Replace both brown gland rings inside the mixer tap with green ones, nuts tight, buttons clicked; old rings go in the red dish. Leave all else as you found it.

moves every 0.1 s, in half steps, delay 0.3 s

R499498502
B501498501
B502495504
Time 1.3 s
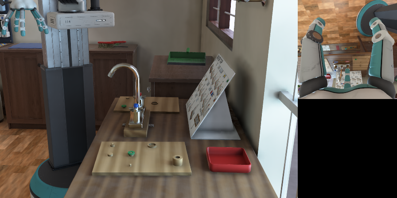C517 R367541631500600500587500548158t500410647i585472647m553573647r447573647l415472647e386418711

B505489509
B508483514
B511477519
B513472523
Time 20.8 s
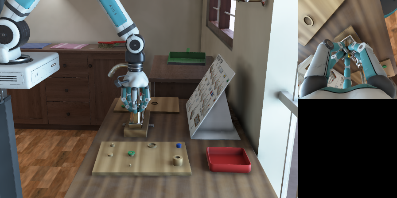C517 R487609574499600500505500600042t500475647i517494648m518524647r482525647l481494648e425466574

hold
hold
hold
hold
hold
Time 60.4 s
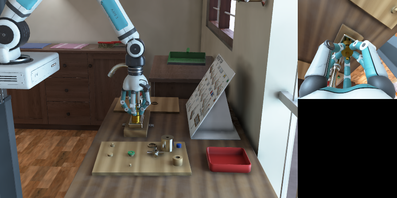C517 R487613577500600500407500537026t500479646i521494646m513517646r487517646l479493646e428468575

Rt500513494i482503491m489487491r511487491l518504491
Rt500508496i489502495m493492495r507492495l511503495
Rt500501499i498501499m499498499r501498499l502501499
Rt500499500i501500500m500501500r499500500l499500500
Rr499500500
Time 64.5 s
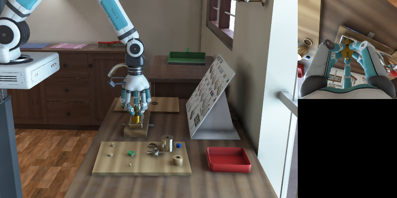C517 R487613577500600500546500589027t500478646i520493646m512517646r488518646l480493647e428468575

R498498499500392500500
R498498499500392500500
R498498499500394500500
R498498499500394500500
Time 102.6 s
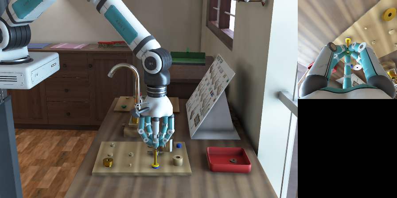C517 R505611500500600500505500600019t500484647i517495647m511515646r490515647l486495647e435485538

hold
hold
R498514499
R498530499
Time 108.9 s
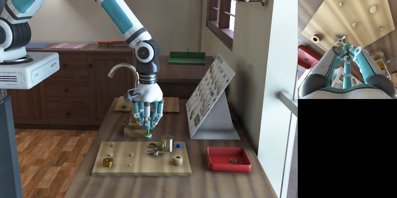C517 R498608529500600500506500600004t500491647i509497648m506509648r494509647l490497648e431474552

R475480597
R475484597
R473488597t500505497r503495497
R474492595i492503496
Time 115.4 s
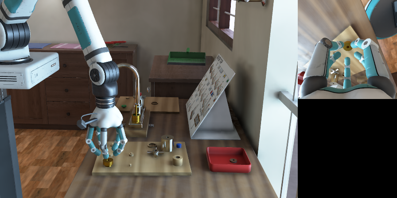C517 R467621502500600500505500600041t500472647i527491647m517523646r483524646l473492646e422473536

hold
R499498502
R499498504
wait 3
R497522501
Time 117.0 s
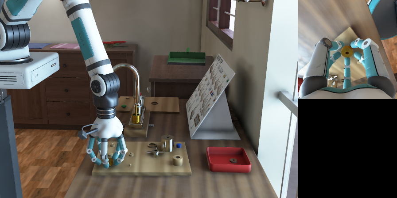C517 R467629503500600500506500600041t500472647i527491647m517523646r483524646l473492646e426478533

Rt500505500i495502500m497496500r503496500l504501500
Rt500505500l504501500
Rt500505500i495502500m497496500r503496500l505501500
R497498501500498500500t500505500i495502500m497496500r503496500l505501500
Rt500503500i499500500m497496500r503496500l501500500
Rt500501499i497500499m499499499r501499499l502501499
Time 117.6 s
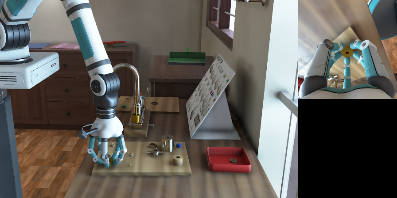C517 R467629503500600500506500600033t500476647i523493647m514520647r485520647l477493647e426478533

R499498502t500506497i490502495m495494496r505493496l509503496
R500484506500498500500t500511494i483505491m491488492r509488492l516505492
R503466516500494500500t500514493i480506489m489485490r511485490l519506489
R510452544500490500500
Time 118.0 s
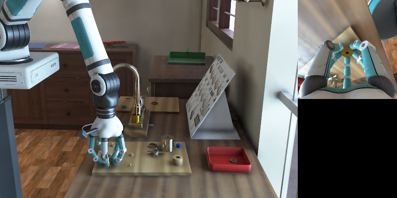C517 R467629503500600500505500600029t500477647i522493648m513518647r487519647l477493647e426478533

R516448571500488500500l518504490
R521450586500486500500
R522456590500486500500
R521460592502486501500
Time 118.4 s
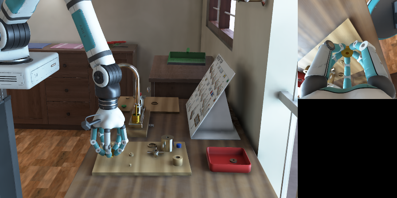C517 R469622509500600500500500600026t500479646i521494647m513517646r487517646l479494646e424474538

R521460592503486499500
R523462593501486498500
R523464593500486500500
R523466593502486501500
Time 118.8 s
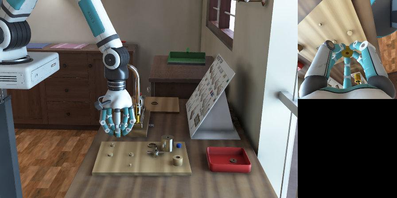C517 R474613529500600500489500599026t500479646i521494647m513517646r487517646l479494646e422467550

R523468593502486501500
R523470593503486499500
R523472593503486499500
R523476593502486501500m489487491l518503491
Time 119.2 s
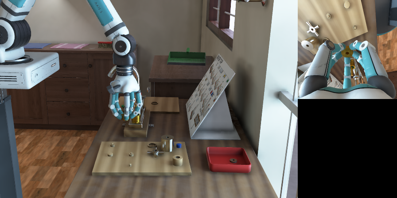C517 R479606549500600499479501598026t500479646i521494647m513517646r487517646l479494646e419462561

R521482587500486500500
R516494565500490500500
R509504541502494501500
R504506518
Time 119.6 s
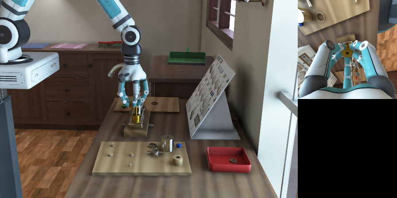C517 R485601569500600499469500595026t500479646i521494647m513517646r487517646l479494646e418461570

hold
hold
R497496497501500498500
hold
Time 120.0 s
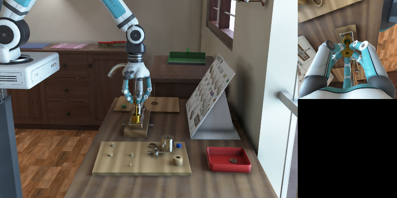C517 R487601577499600500465500594026t500479646i521494647m512517646r487517646l479494646e420462575

hold
Ri481504490l519502490
hold
hold
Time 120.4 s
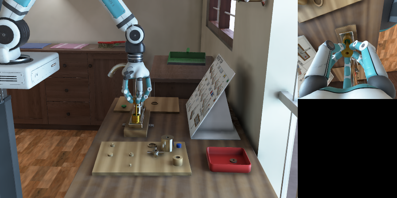C517 R487601577500600500465500594026t500479646i521494647m512517646r487517646l479494646e420462575

hold
R497498497
hold
hold
R499498497
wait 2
R497502497r511487491
R497508497
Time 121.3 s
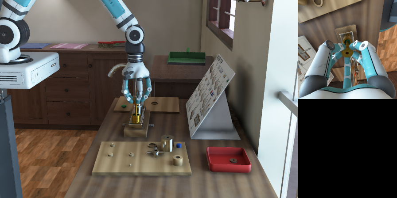C517 R487601577500600500465500594026t500479646i521494647m512517646r487517646l479493646e420462575

R497510497
R498510499
hold
hold
hold
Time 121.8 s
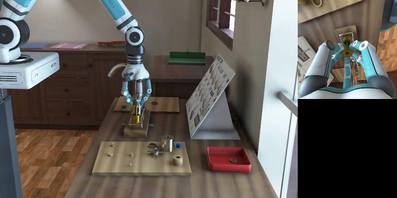C517 R487603576500600500465500594026t500479646i521494647m512517646r487517646l479493646e421462574

R497520497
R499542497i480503489
R499546497
R498534499
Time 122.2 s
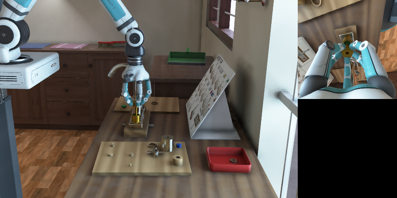C517 R487604577500600500465500594026t500479646i521494647m512517646r487517646l479493646e421463575

R496516499
hold
hold
hold
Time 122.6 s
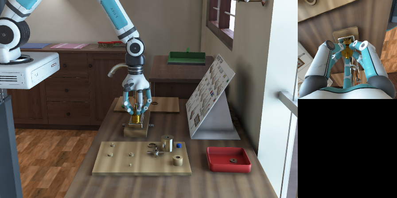C517 R487613577500600500465500594026t500479646i521493647m512517646r487517646l479493646e427467575

R499498497500508500500
R499498497500542500500
R499498497500578500500
R499498497502596501500
R499500497502598501500
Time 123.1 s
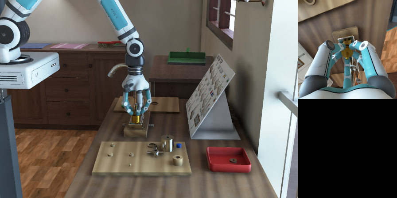C517 R487613577500600500467500594026t500479646i521493647m512517646r487517646l479493646e427467575

R499500497500600500500
R499498497500600500500
R497498497500600500500
R497500497500600500500
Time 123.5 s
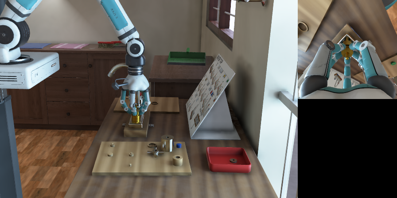C517 R487613577500600500530500595026t500479646i521493647m513517646r487517646l479493646e428468575

R499500497500600500500
R497498497500592500500
R497500497501558498500
R497500497501522498500
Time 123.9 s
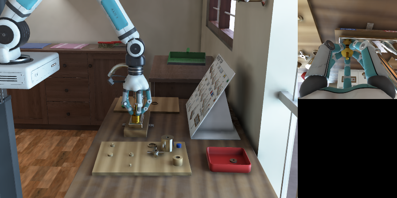C517 R487613577500600500586500550026t500479646i521493647m513517646r488518646l479494646e428468575

hold
hold
Rt500510495i485503493m492490494r508490494l515501493
R496500499500498500500t500503498i495501498m497497498r503497498l505500498
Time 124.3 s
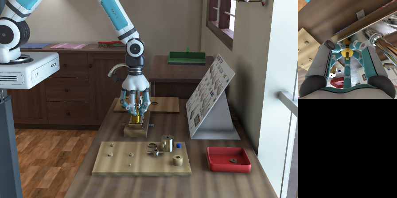C517 R487613577500600500600500508026t500479646i521493647m513517646r488517646l479494646e428468575

Rt500499500i501500500m500501500r500501500l499500500
hold
R499500497500498500500t500499500m500501500r499500500
R499500497500490500500t500499500i500499500r499500500l499499500
R498500499500454500500t500497500i502499500m502502500r498502500l497498500
R496500499500416500500t500497500i503498500m502503500r498503500
R496498499500398500500l498499500
R499496497500394500500m501501500
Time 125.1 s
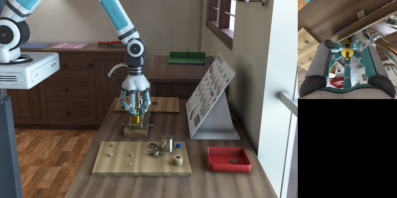C517 R487613577500600500599500511031t500477647i523493647m514518647r486519646l477493647e428468575

R499498497500394500500m500501500
R499498497500394500500
R498498499500394500500t500499500m500501500
R498498499500394500500
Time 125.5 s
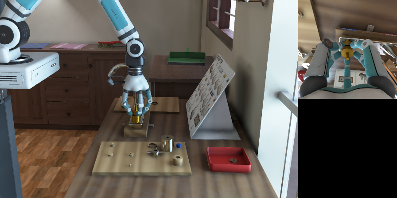C517 R487613577500600500570500571037t500474647i526491647m516521646r484521646l475492647e428468575

R498498499500394500500
R498498499500394500500
R499498497500394500500
R497498497500394500500
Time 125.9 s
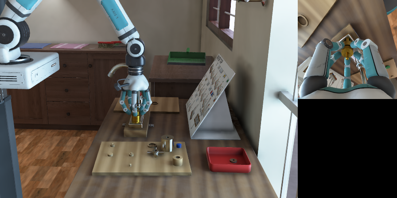C517 R487613577500600500499500600038t500473647i526491647m516522646r484522646l475492647e428468575

R497498497500394500500
R498498499501394498500
R498498499501410498500
R498498499500450500500
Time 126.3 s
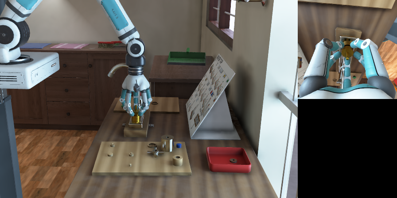C517 R487613577500600500429500570038t500473647i526491647m516522647r484522646l475492647e428468575

R499498497
R499498497500498500500
hold
hold
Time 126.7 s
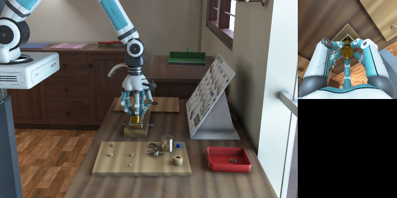C517 R487613577500600500401500517038t500473647i526491647m516522647r484522646l475492647e428468575

Rt500503500i496502499m498498500r501498500l503501500
Rt500505500i494502499m497496500r503496500l505501500
Rt500505500
R498498499502502501500t500505500i495502500m497496500r503496500l505502500
Rt500501500i498501500m500499500r503496500l500500499
R497500497500508500500t500502499i497501499m497497498r502497499l504501498
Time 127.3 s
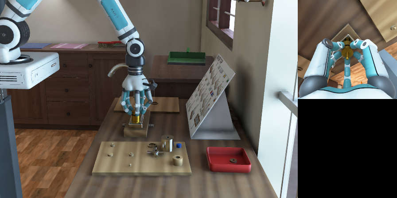C517 R487613577500600500401500516034t500475647i524492647m515520647r485520646l477492647e428468575

R496500499500544500500t500507496i490503495m493491494r506492495l510503495
R498500499500584500500t500512494i485505491m489486491r509487491l517505491
R499498497500602500500t500511495i487505493m491488493r507489493l514505493
R499498497500606500500t500512495i485506492m490487492r508487492l516505492
